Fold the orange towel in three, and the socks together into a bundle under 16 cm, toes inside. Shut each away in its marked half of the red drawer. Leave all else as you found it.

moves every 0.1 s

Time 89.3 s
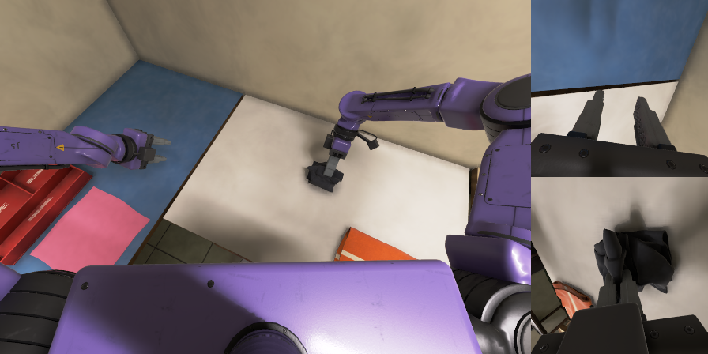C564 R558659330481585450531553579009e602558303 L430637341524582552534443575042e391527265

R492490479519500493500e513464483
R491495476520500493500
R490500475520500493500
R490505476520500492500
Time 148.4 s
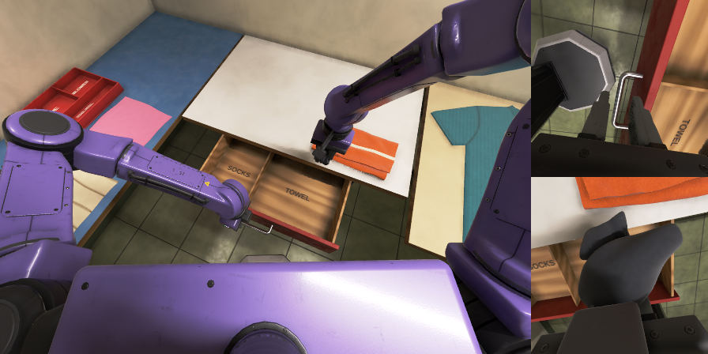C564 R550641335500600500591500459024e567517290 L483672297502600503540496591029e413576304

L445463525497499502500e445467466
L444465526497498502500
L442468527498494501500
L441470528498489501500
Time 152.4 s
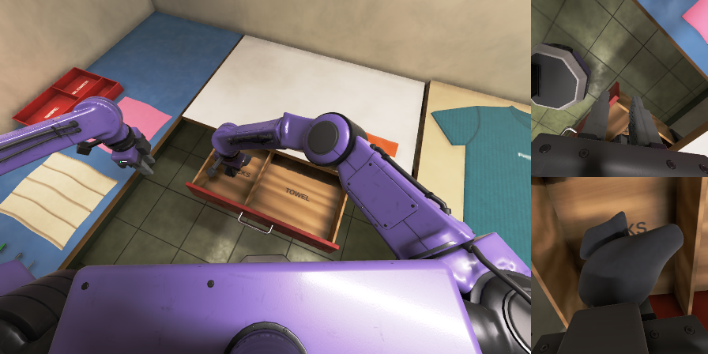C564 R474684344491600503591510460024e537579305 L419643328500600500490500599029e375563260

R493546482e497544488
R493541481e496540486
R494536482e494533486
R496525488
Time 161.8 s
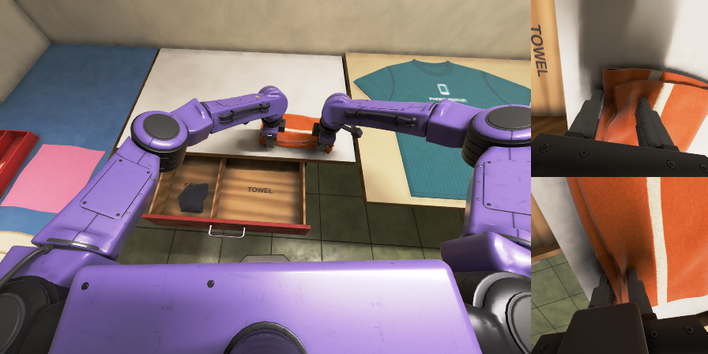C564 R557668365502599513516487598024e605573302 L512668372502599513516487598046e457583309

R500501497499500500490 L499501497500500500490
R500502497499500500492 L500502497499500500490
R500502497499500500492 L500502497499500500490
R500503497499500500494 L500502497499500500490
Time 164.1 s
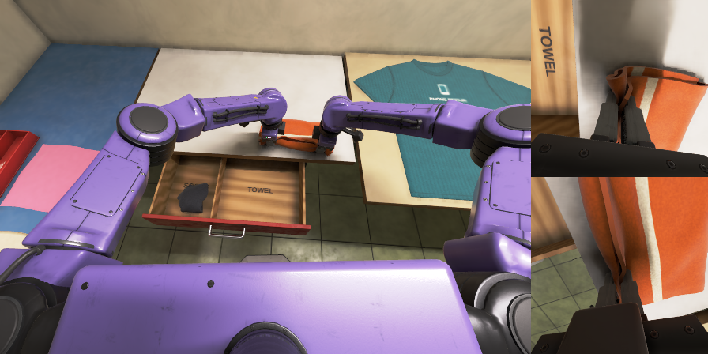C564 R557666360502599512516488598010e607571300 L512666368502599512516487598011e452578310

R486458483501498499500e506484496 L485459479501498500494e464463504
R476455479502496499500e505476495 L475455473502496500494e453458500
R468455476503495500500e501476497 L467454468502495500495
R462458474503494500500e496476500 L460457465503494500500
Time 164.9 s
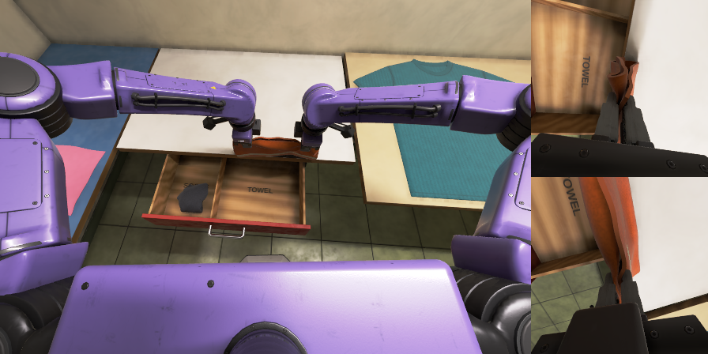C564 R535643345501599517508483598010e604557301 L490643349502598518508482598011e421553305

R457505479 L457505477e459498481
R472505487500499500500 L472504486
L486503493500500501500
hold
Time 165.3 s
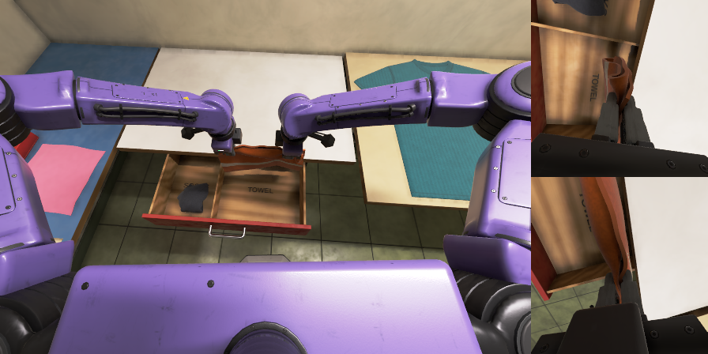C564 R525644339501599517507483598010e597556305 L479644343502599517507483598011e411553300

hold
L500500500
hold
hold
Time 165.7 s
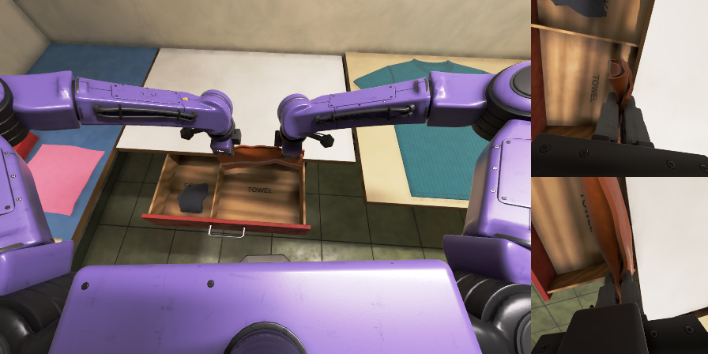C564 R524644339501599517507483598010e597556305 L478644343501599517508483598011e410553300

hold
L500499499
L499500499
hold
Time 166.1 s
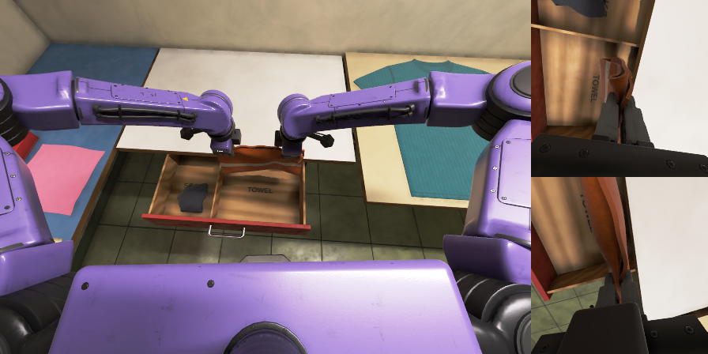C564 R524644339501599517507483598010e596556305 L478644343501599517508483598011e410553300

L499500500
hold
hold
hold
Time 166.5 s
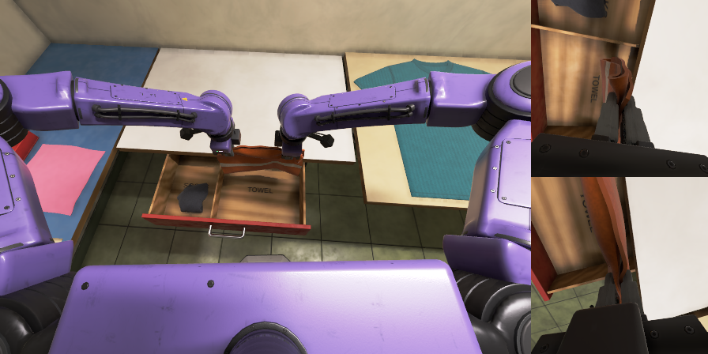C564 R524644339501599517507483598010e597556305 L478644343501599517508483598011e410553300

hold
hold
hold
hold
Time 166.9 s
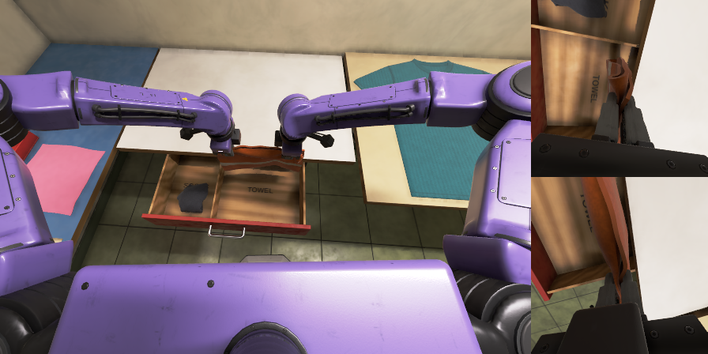C564 R524644339501599517507483598010e597556305 L478644343501599517508483598011e410553300

hold
hold
hold
hold
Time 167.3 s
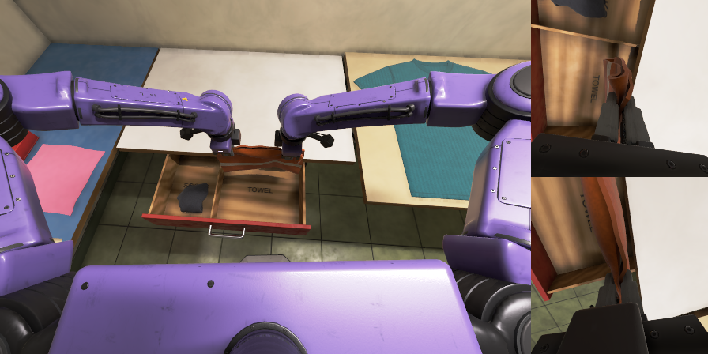C564 R524644339501599517507483598010e597556305 L478644343501599517508483598011e410553300

hold
hold
hold
hold
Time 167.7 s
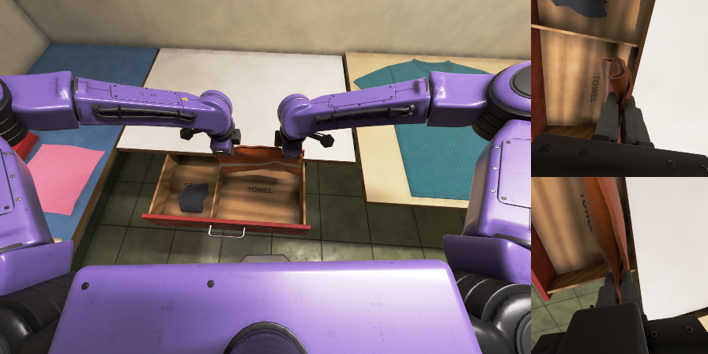C564 R524644339501599517507483598010e597556305 L478644343501599517508483598011e410553300

hold
hold
hold
hold
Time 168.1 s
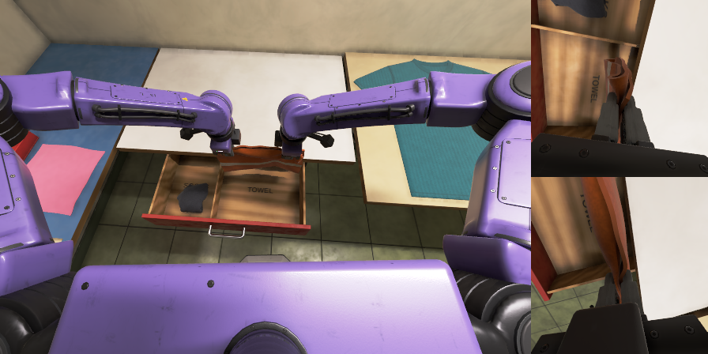C564 R524644339501599517507483598010e597556305 L478644343501599517508483598011e410553300

hold
hold
hold
hold
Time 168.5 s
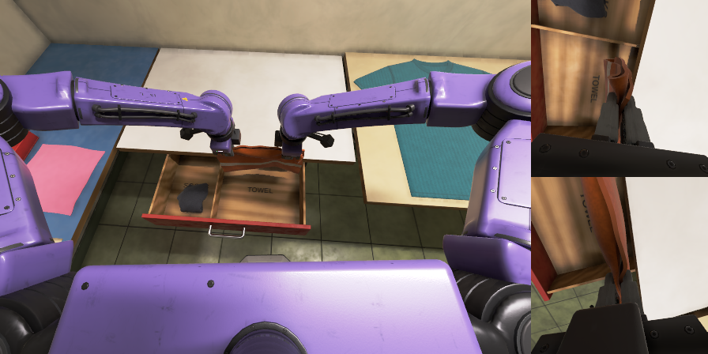C564 R524644339501599517507483598010e597556305 L478644343501599517508483598011e410553300

hold
hold
hold
hold
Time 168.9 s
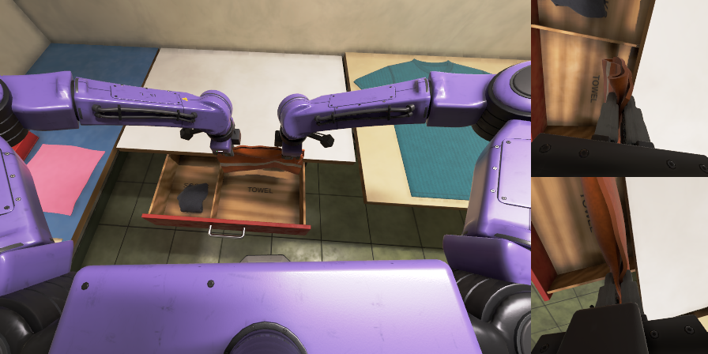C564 R524644339501599517507483598010e597556305 L478644343501599517508483598011e410553300

hold
hold
hold
R500514498 L500514498
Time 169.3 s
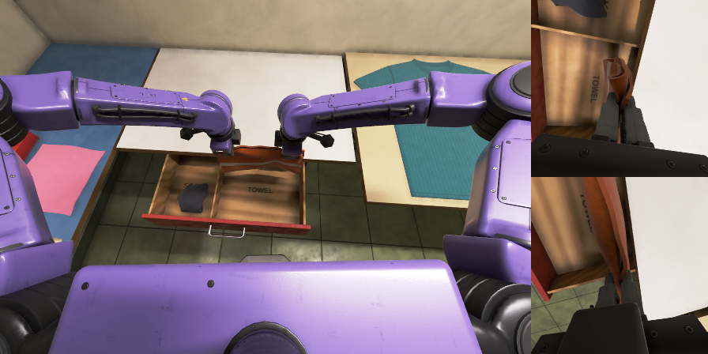C564 R524644339501599517507483598010e597556305 L478644343501599517508483598011e410553300

R500530497e495517505 L499530496
R500549494e493528507 L499549494
R500559493e489534508 L499559493
R499563487e489534507 L499563487
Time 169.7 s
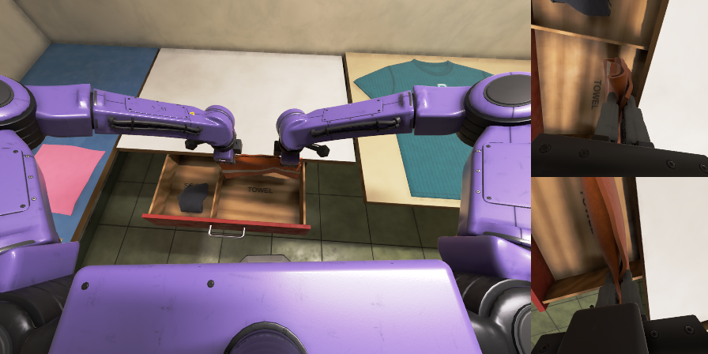C564 R524657338501599516507483598010e595563307 L478657341501599517508483598011e412559303

R499562481e488534505 L499562481e505523506
R498557473e488532504 L498557473e504532505
R498552468e490531502 L498552468e503532502
R498549465e490530501 L497549464e501533500
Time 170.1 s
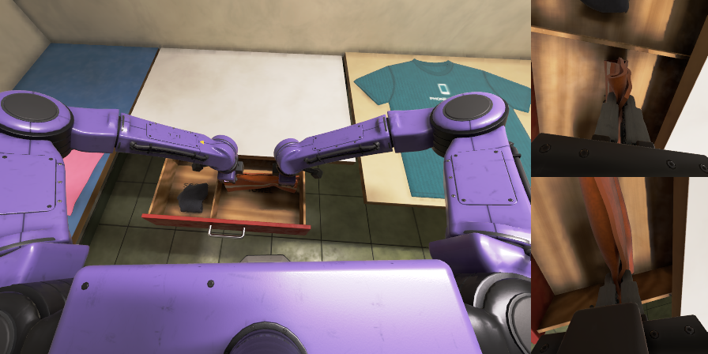C564 R523676331501599517507483598010e591574309 L478676334501599517508483598011e415569305

R498547464e490530500 L497547464e502530499
R498541467e490528499 L498541467e503528499
R498535471e491525498 L498535472
R499530475e492521498 L499530476
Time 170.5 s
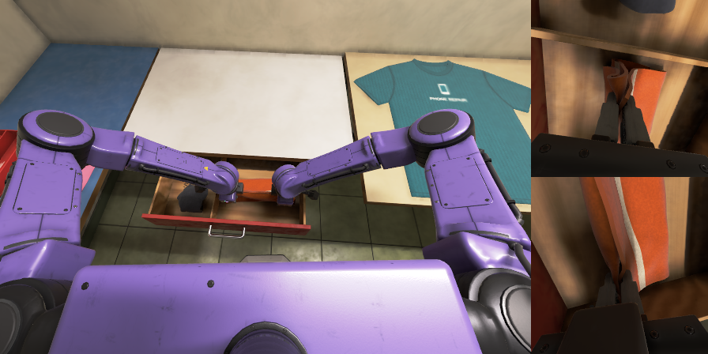C564 R523690320501599517508483598010e588583308 L477690323501599517508483598011e416578304

R499526479e493520497 L498526479
R499518486 L499518485
hold
R500504497
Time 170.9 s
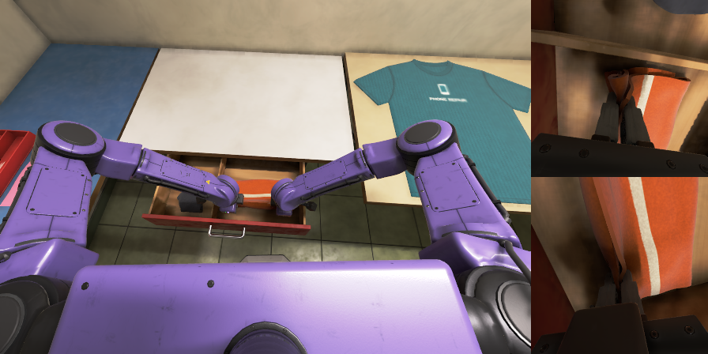C564 R522697315501599517507483598010e586588308 L476697318501598517508483598011e416584304

hold
hold
hold
R500499500500500500536 L500499500500500500535
R500497500 L500498500
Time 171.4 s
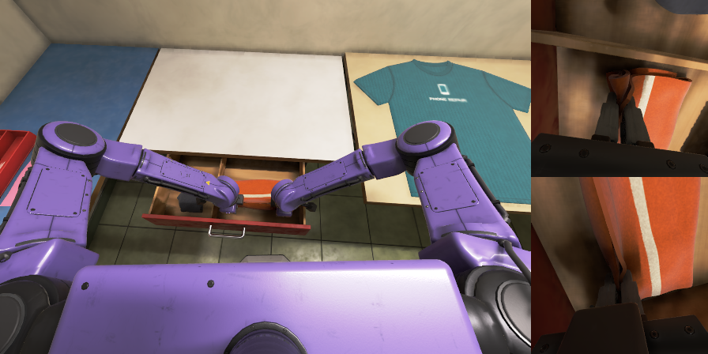C564 R522697314501599517507483598016e586589308 L476697318501598517508483598014e416584304

R500496500 L499497500
R500495499 L500496499
R500493491 L499493491
R499488483 L499489484
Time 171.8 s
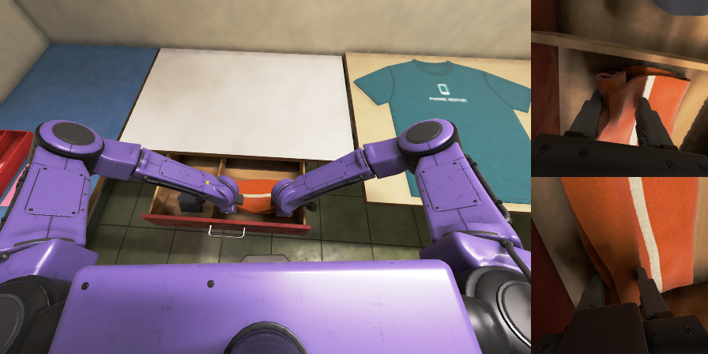C564 R522696314501599517507483598046e586587308 L476696317501598517508483598046e416583304

R499476481 L499478481
R499461484e508478502 L499467484
R499447490e512468502 L500456490e484473496
R500439495e513461501 L500451494
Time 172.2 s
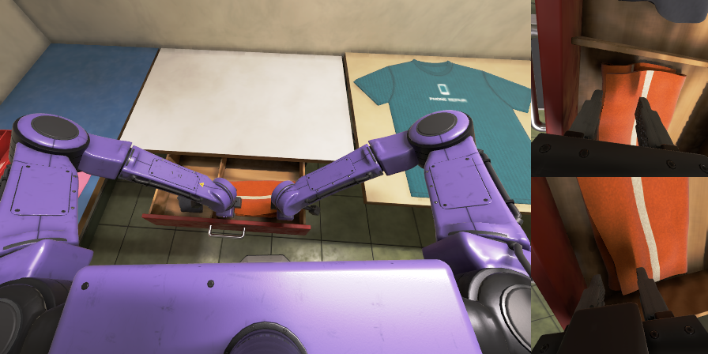C564 R522685309501598517507483598046e589581308 L476687312501598518508482598046e412577303

R505436500e519456498 L499450494
R512436504e525456492 L498453492e490478496
R526443508498503499500e537460484 L498465487498500500500e491475494
R538453513496506500500e547467475 L498478482497500500500e494483496
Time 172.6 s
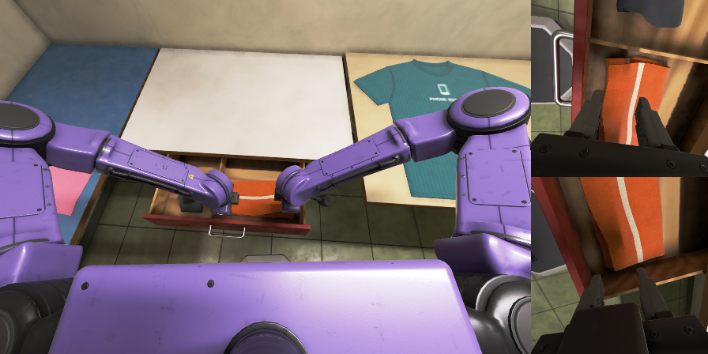C564 R525665309501598517508483598046e597567306 L476672309501598518507482598046e407568301

R550466517495508500500e554476467 L497492479496500500500e497491498
R557475519494508501500e557484460 L497499478496500501500e497499498
R561481520494508501500e553492456 L496504476496500501500
R562483520494508501500e550496453 L496508474496500501500
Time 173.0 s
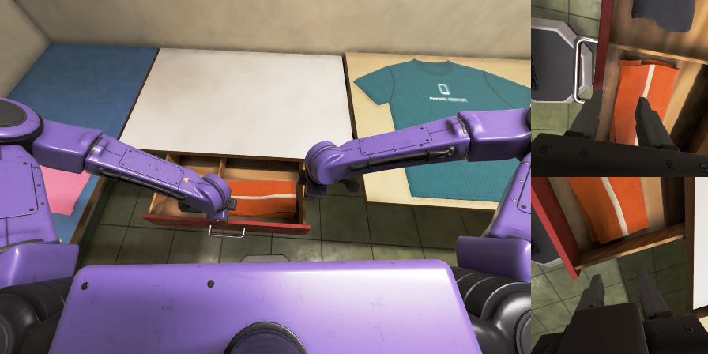C564 R542654315501599511516489598046e615560294 L474669302501599513508487599046e406566300

R562484521495508501500e543499453 L495510473496500500500
R562485521495508501500e537502454 L495511473496500500500
R562485521494508500500e530504458 L495511473496500500500
R561486521494508500500 L496510473496500500500
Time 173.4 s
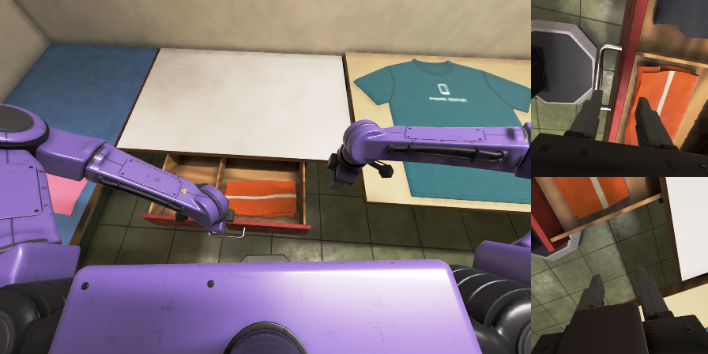C564 R560650321500600506524494597046e628561279 L473672295501600509508491599046e405569300

R556487519495507500500 L496509475
R547489516496506501500 L497507480497500500500
R531493510 L498505487
R516496505498503500500
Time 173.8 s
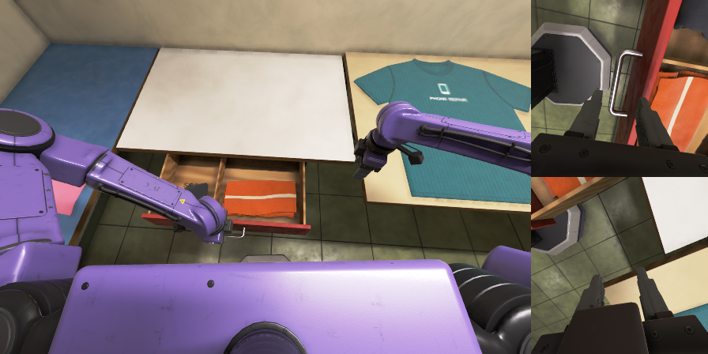C564 R578645327499600501532500595046e633562269 L472675286501600506508494600046e405571299

hold
hold
hold
hold
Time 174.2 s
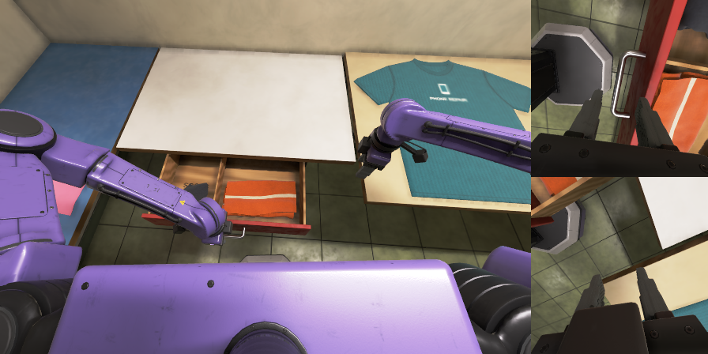C564 R580645327500600500533500594046e634562269 L472675286501600505508495600046e405571299

hold
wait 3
L500509499500500500482
L500519499
L500529499
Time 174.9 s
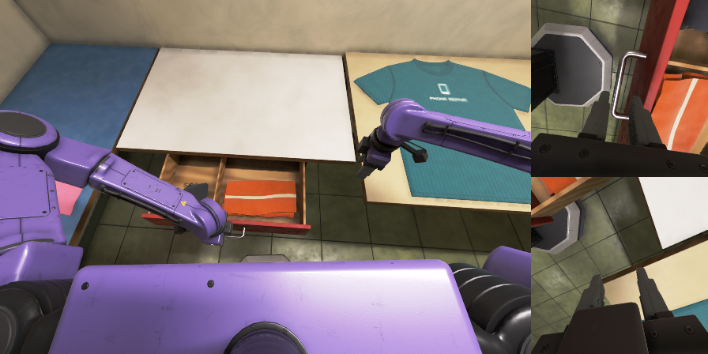C564 R580645327500600500533500594046e634562269 L472677286501600505508495600028e406573300

L500534500
L500535501
L500534505501500500500e508525500
L502527520506500500500e506519500
